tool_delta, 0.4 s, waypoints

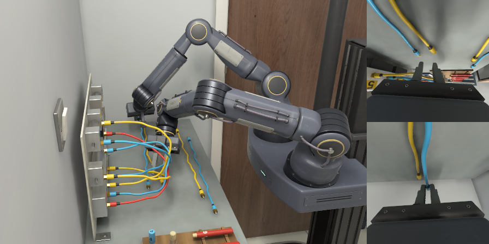R -196 672 1493, -20 71 68, -96 0 -28, 11. L -82 674 1058, -15 70 -70, 98 -1 -21, 23. Base. Camera 727, 0 42 91, 100 0 0

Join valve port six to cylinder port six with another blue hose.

R523501515500500500489 L488463511492500491500 B500500500
